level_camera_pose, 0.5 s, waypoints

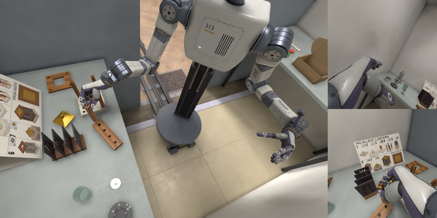R -259 645 381, -20 73 -65, -96 -1 28, 13, tips 16 33 124, 21 61 126, 4 62 125, -13 55 122, -28 57 110. L 505 598 221, -98 19 -6, 2 40 92, 96, tips 15 12 123, 21 -106 124, 4 -106 125, -13 -107 122, -28 -104 102. Base. Camera 855, 10 85 52, 99 -12 0
R435661345480573435404499528013t500500500i500500500m500500500r500500500l500500500 L626649305402519494502540592096t500500500i500500500m500500500r500500500l500500500 B500500500

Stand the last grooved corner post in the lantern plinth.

R422663357448573456435498576000t502517494i500489496m500494498r500501500l500501500 L626650305
